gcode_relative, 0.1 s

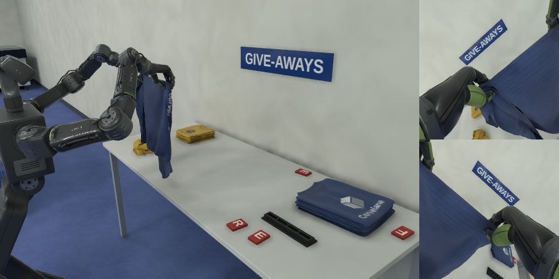R 577 -216 551, 38 7 -92, 91 16 39, 0, tips 19 48 120, 21 64 127, 3 60 126, -13 54 122, -28 55 109. L 583 14 548, 37 -8 -93, -91 17 -38, 1, tips 20 -46 121, 22 -64 127, 5 -60 126, -13 -53 122, -28 -55 109. Base. Camera -111 -1513 828, 54 77 -34, 81 -58 -3

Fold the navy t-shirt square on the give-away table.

T1 G91 G1 X0.1 Y-0.4 Z-0.1
T2 G91 G1 X0.1 Y-0.4 Z-0.1 A0.0 B0.0 C0.0 S0.0
M100 (base) -8.5 15.3 -0.1
